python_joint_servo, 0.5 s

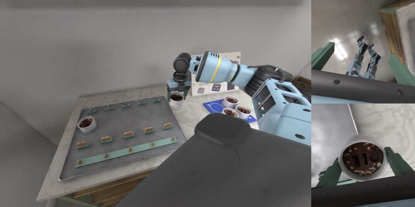R joints 96 75 -74 102 86 -93 55, 450 -456 137, 1 0 -100, -47 -88 0, 83. L joints 144 74 -86 129 121 -111 90, 303 332 335, -1 0 -100, 49 -87 -1, 110. Torso joints 455. Base. Head -39 42. Camera 149 -53 537, 57 -47 -67, -64 -77 0
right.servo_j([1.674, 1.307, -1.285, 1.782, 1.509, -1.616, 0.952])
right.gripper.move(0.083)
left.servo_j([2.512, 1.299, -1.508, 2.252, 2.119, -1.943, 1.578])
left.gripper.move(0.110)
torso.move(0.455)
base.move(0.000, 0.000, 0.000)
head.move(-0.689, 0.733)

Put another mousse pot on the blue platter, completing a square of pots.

right.servo_j([1.605, 1.564, -1.256, 1.731, 1.562, -1.559, 0.959])
right.gripper.move(0.073)
